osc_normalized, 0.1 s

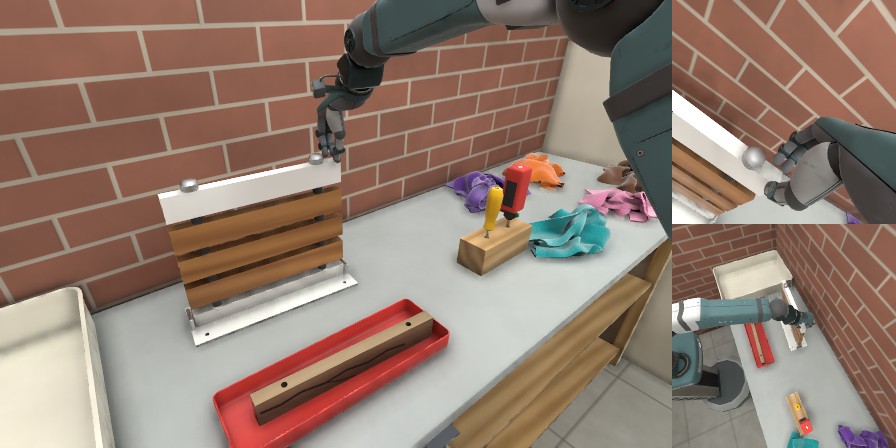R 742 -13 301, 3 0 -100, 100 -5 3, 23, tips 15 28 124, 24 65 125, 6 65 125. Base. Camera 105 299 527, 79 -39 -48, -46 -89 -3

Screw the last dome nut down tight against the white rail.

[0.000, 0.000, 0.000, 0.000, 0.000, 0.000, 0.45, 0.001, -0.025, 0.000, -0.001, 0.021, 0.000, 0.002, 0.025, 0.002, 0.000, 0.000, 0.000]
